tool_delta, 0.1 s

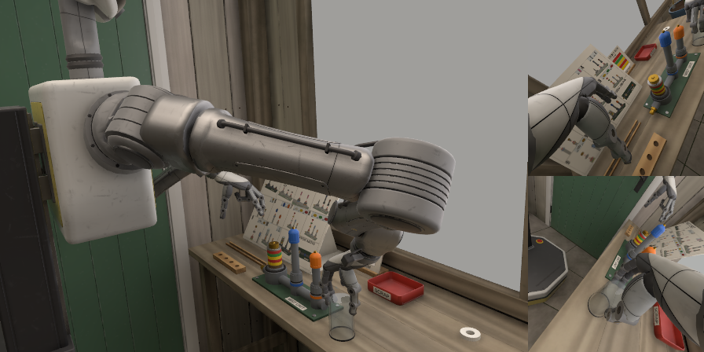R 141 506 907, 0 100 0, -53 0 85, 51, tips 13 17 134, 26 83 135, 7 84 135, -11 47 60. L -99 402 1317, 5 100 0, -100 5 -3, 104, tips 9 10 133, 26 -112 135, 6 -113 135, -11 -43 71. Base. Camera 585, -1 21 98, 100 7 0

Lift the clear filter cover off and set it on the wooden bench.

R500500501500500500503t500499500i500502500m500502500r500500500 L500500500500500500500t500500500i500500500r500500500 B500500500
